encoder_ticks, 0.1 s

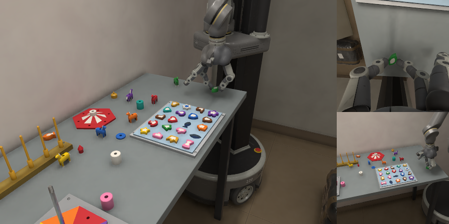R joints -54 18 -4 131 -6 44 91, 284 282 856, -10 -6 -99, 55 -84 0, 19, tips 0 -24 176, 30 116 165, 0 19 178, -30 118 162. Torso joints 705. Base. Camera 910 1042 1278, -41 -77 -49, -88 48 -2
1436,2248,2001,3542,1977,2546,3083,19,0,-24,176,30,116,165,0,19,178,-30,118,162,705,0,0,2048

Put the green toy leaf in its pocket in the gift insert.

1463,2290,2034,3437,1899,2622,2892,4,0,-21,175,30,117,163,0,13,176,-30,112,166,704,0,0,2048
